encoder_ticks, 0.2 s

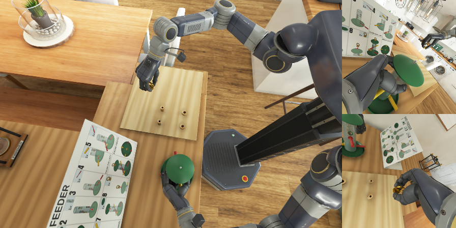R joints 50 92 -78 77 99 -66 -17, 588 -211 221, 0 0 -100, 73 68 0, 14, tips 15 30 124, 24 58 125, 7 59 125, -10 43 56, -22 41 51. L joints 54 43 -56 75 107 -78 2, 504 138 147, -37 -86 -35, -92 40 0, 51, tips 15 -13 124, 23 -78 125, 6 -79 125, -10 -44 56, -22 -42 50. Torso joints 573. Base. Camera 560 207 829, -7 -42 -91, -99 10 3
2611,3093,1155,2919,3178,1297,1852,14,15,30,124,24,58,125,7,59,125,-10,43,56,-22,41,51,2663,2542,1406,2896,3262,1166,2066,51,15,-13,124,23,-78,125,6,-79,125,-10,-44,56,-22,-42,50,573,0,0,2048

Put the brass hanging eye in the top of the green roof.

2574,3139,1163,2944,3196,1291,1915,0,16,42,121,23,53,123,6,53,123,-10,43,56,-21,40,51,2663,2542,1406,2896,3262,1166,2066,36,16,-31,121,23,-71,124,6,-69,123,-10,-43,56,-21,-42,51,574,0,0,2048
